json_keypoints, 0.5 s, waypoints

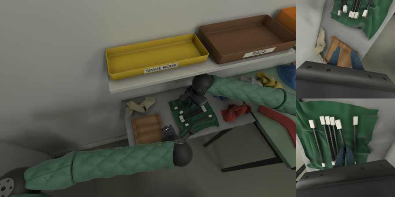R 748 -97 37, 0 0 -100, 93 36 0, 7. L 615 87 74, 62 -5 -79, -78 -21 -59, 34. Base. Camera 417 211 748, 52 -9 -85, -21 -98 -3
{"right": {"points": [748.6, -96.9, 157.4, 735.6, -101.5, 37.5, 760.4, -91.7, 37.4]}, "left": {"points": [540.9, 93.1, 168.2, 593.8, 81.6, 57.7, 635.7, 93.2, 89.9]}, "base": [0.0, 0.0, 0.000]}

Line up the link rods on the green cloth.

{"right": {"points": [729.8, -96.3, 158.4, 716.9, -99.3, 38.5, 741.4, -92.7, 38.4]}, "left": {"points": [540.7, 93.5, 168.5, 593.6, 82.0, 58.0, 635.5, 93.6, 90.1]}, "base": [0.7, 0.0, 0.000]}
